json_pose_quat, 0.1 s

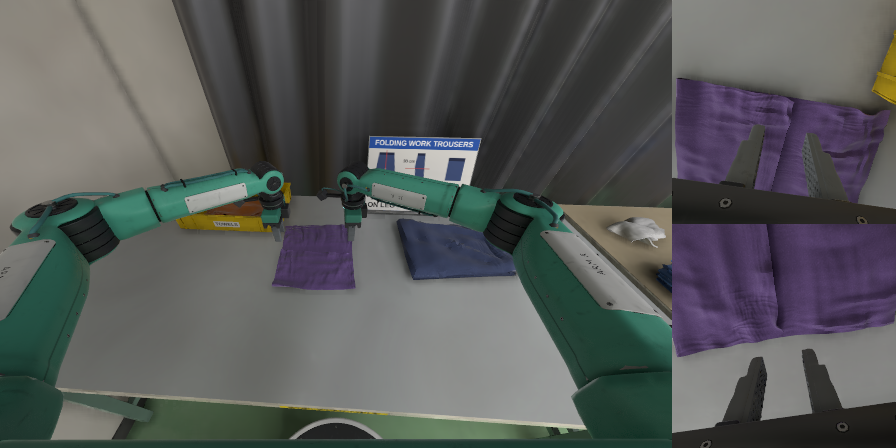R 675 -49 103, 0 0 -100, 100 1 0, 33. L 671 185 105, 0 0 -100, 100 0 0, 35. Base. Head 0 42. Camera 141 1 628, 74 0 -67, 0 -100 0
{"right": {"position": [0.675, -0.049, 0.103], "rotation": [0.001, 0.702, 0.712, 0.000], "gripper": 0.033}, "left": {"position": [0.671, 0.185, 0.105], "rotation": [0.001, -0.709, -0.705, 0.001], "gripper": 0.035}, "base": [0.000, 0.000, 0.000], "head": [-0.001, 0.733]}

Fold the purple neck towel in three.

{"right": {"position": [0.674, -0.049, 0.103]}, "left": {"position": [0.670, 0.185, 0.106]}, "base": [0.003, 0.000, 0.000]}
